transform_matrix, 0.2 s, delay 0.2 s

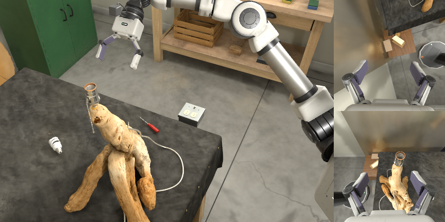R 612 -532 707, 53 58 -61, 74 -67 0, 96. L 583 235 697, 39 -19 -90, -85 -45 -27, 96. Camera 710 244 1282, -21 -68 -70, -95 31 -1
right matrix: 0.412 0.739 0.532 0.612 0.456 -0.673 0.582 -0.532 0.789 0.002 -0.614 0.707; gripper: 0.096
left matrix: 0.357 -0.850 0.387 0.583 -0.870 -0.454 -0.194 0.235 0.341 -0.267 -0.901 0.697; gripper: 0.096

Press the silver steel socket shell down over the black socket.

right matrix: 0.418 0.741 0.526 0.601 0.459 -0.671 0.582 -0.532 0.784 -0.002 -0.620 0.710
left matrix: 0.357 -0.850 0.388 0.586 -0.869 -0.454 -0.195 0.236 0.342 -0.268 -0.901 0.695
